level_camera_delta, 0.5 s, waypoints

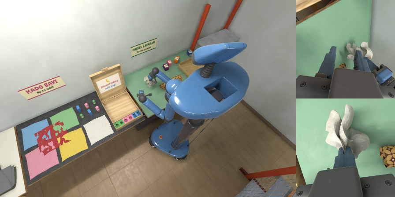R 93 1308 1109, -17 95 26, 84 0 54, 3. L -15 1276 889, -9 67 73, -1 -74 67, 40. Base. Camera 2323, 4 84 54, 100 -5 0

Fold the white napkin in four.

R501448503513500508497 L508494504512488465503 B500500500
